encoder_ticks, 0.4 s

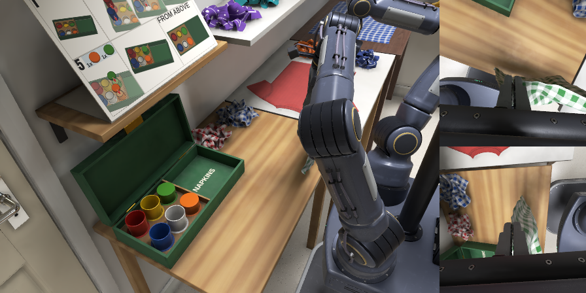R joints -28 -19 -3 101 -25 92 -71, 304 -253 285, 26 1 -97, -97 -1 -26, 2. L joints -24 23 53 85 -37 98 -89, 302 -41 288, 25 0 -97, 26 -96 7, 3. Torso joints 331. Base. Camera 93 744 802, 42 -65 -64, -87 -49 -8
1734,1834,2010,3192,1766,3090,1241,2,1775,2306,2653,3012,1628,3161,1032,3,331,0,0,2048

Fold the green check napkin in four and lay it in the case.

1734,1834,2010,3192,1766,3090,1241,5,1775,2306,2653,3012,1628,3161,1032,6,331,0,0,2048
